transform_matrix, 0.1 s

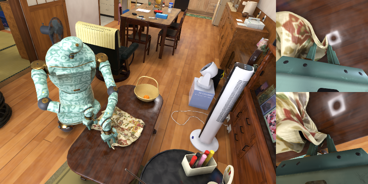R 560 33 480, 0 2 -100, 58 -81 -2, 26. L 784 143 484, 29 14 -95, 23 -97 -7, 32. Camera 1501 -83 1598, -69 38 -62, 42 90 9
right matrix: 0.814 0.581 -0.004 0.560 0.581 -0.814 0.019 0.033 0.007 -0.018 -1.000 0.480; gripper: 0.026
left matrix: 0.929 0.230 0.288 0.784 0.198 -0.971 0.136 0.143 0.311 -0.070 -0.948 0.484; gripper: 0.032

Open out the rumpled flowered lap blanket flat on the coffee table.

right matrix: 0.814 0.581 -0.007 0.561 0.581 -0.814 -0.001 0.031 -0.006 -0.003 -1.000 0.475; gripper: 0.016
left matrix: 0.930 0.229 0.286 0.784 0.204 -0.972 0.118 0.141 0.305 -0.051 -0.951 0.478; gripper: 0.022
